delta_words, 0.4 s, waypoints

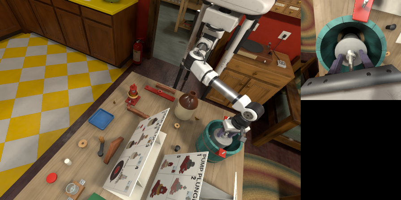R 472 665 340, 0 100 0, -100 0 2, 50. Base. Camera 1613, 9 77 63, 99 -11 0

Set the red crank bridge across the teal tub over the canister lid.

R left 6 up 86 away 7 cw 5 B500500500
